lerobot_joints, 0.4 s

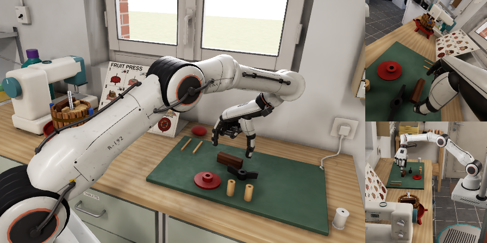R joints 9 54 51 0 111 -151, 719 21 88, -1 3 -100, -20 98 3, 73, tips 21 2 177, 21 131 178, 9 62 105, -14 57 94, -30 56 85. Torso joints 529. Base. Camera -15 -449 582, 65 63 -42, 71 -71 3
{"j1.pos": 9.0, "j2.pos": 54.2, "j3.pos": 50.8, "j4.pos": -0.3, "j5.pos": 110.7, "j6.pos": -151.2, "grip.pos": 54, "thumb_x.pos": 20.8, "thumb_y.pos": 1.7, "thumb_z.pos": 177.0, "index_x.pos": 21.0, "index_y.pos": 130.9, "index_z.pos": 178.3, "middle_x.pos": 8.6, "middle_y.pos": 61.8, "middle_z.pos": 105.2, "ring_x.pos": -14.0, "ring_y.pos": 57.2, "ring_z.pos": 93.6, "little_x.pos": -30.0, "little_y.pos": 55.7, "little_z.pos": 84.8, "t1.pos": 529.0, "forward.pos": 0.0, "left.pos": 0.0, "turn_left.pos": 0.0}

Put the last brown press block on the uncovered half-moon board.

{"j1.pos": 9.0, "j2.pos": 55.5, "j3.pos": 53.1, "j4.pos": 2.0, "j5.pos": 106.3, "j6.pos": -151.2, "grip.pos": 53, "thumb_x.pos": 20.9, "thumb_y.pos": 2.7, "thumb_z.pos": 177.0, "index_x.pos": 21.0, "index_y.pos": 128.9, "index_z.pos": 178.2, "middle_x.pos": 8.3, "middle_y.pos": 61.5, "middle_z.pos": 104.3, "ring_x.pos": -14.1, "ring_y.pos": 57.2, "ring_z.pos": 93.6, "little_x.pos": -30.4, "little_y.pos": 55.8, "little_z.pos": 84.2, "t1.pos": 529.1, "forward.pos": 0.0, "left.pos": 0.0, "turn_left.pos": 0.0}
